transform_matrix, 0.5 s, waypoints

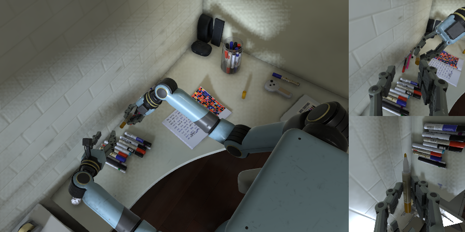R 666 -101 238, 53 48 -70, -80 1 -60, 14. L 651 25 299, 42 -85 -33, -90 -44 0, 44. Camera 67 295 1314, 36 -40 -85, -81 -59 -6
right matrix: 0.278 -0.798 0.535 0.666 -0.880 0.013 0.476 -0.101 -0.387 -0.602 -0.698 0.238; gripper: 0.014
left matrix: 0.141 -0.897 0.418 0.651 -0.295 -0.441 -0.848 0.025 0.945 -0.003 -0.327 0.299; gripper: 0.044

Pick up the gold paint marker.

right matrix: 0.413 -0.731 0.543 0.684 -0.851 -0.098 0.516 -0.062 -0.325 -0.675 -0.663 0.272; gripper: 0.000
left matrix: 0.139 -0.898 0.417 0.651 -0.297 -0.440 -0.848 0.025 0.945 -0.006 -0.327 0.299
